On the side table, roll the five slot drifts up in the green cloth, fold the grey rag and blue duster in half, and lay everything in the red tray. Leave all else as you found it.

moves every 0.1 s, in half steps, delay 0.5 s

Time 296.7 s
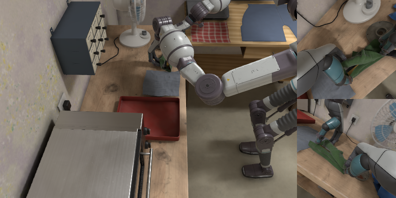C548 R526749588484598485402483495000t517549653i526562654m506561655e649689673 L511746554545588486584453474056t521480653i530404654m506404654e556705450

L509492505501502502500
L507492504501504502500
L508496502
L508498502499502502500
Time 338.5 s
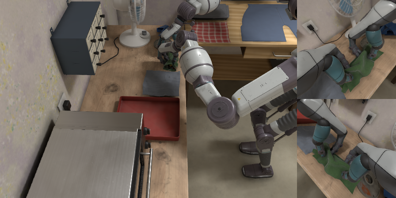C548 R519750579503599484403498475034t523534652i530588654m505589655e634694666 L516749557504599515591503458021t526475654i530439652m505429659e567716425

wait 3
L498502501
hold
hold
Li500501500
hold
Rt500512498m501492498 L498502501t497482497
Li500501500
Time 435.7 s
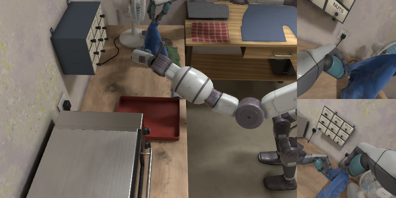C548 R499679552466594498406466491000t521551653i530563655m505559654e625685621 L482721545508543590600500491000t521455654i530436655m506438655e599726433

Lt503474490
Li497516493
hold
hold
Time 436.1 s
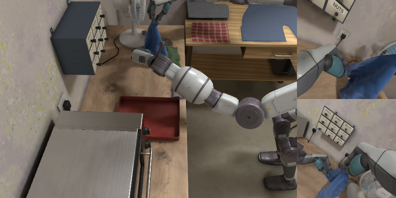C548 R499679552466594498406466491000t521551653i530563655m505559654e625685621 L482721545508543590600500491000t521454654i530437655m506440655e599726433

L502498494498500501500
L504494486493500502500
R500500500 L506488479489500503500
L505484472486502506500
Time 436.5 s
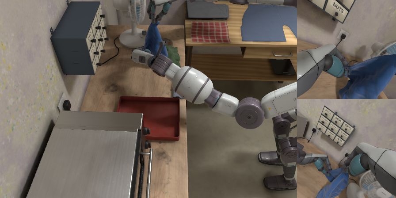C548 R499679552466594498406466491000t521551653i530563655m505559654e625685621 L482721545508543590600500491000t521453654i531438655m506440655e599726433

R500502500 L509478467483504510500
L510476463479504509500e487480455
L510474461477504510500
R500500500500498500500 L510472461477504510500
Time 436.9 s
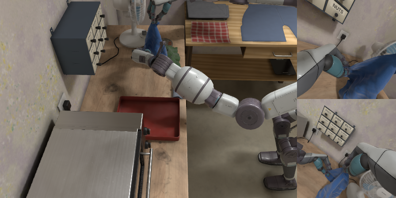C548 R499679552466594498406466491000t521551653i530563655m505559654e625685621 L482721543508545589600501491000t520453654i531438655m506440655e599726431

L512468464477502510500
L513468468477502510500
L514468473474502512500
L513466475474502512500
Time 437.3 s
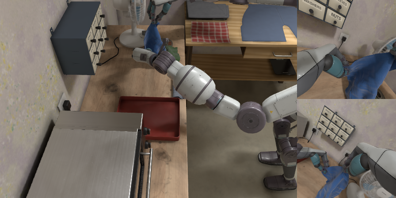C548 R499680552466594498406466491000t521551653i530563655m505559654e625686621 L484716535505558582599507489000t520453654i531438655m506440655e596722422

L513464475474502512500
R500502500 L515466477474502512500
R500502500500498500500 L514462479474502512500
L513462481474502512500
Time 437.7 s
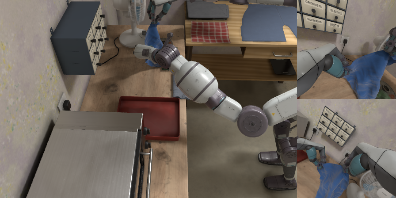C548 R499680552466594497406466491000t521551653i530563655m505559654e625686621 L486711527501571570598513486000t520453654i531438655m506440655e594717414

R500500500 L513458483474502512500
L514460485474500512500
L514460485476498512500
L514460487475498514500e485460488
